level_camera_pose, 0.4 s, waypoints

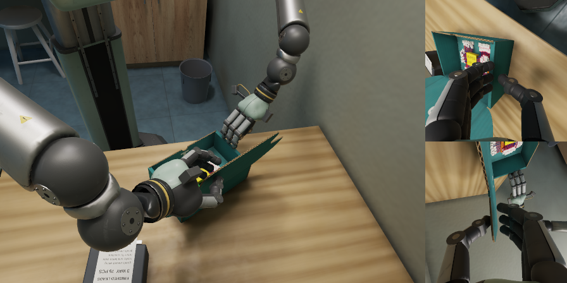R 37 458 290, 57 52 63, -60 -26 76, 11, tips 0 -16 144, 23 10 146, 0 13 146, -23 13 146. L 116 630 527, -45 82 -36, 64 57 51, 7, tips 0 12 145, 23 -12 147, 0 -12 147, -23 -12 147. Base. Camera 1515, 7 77 63, 100 -9 0
R509615323557552563440474576011t500500500i500500500m500500500r500500500 L529658382455582464564557551007t500500500i500500500m500500500r500500500 B500500500

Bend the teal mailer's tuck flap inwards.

R503613329565553555438496578002t500503500i500494500m500494500r500493500 L529660382456583465564556552004i500503500m500503501r500504499
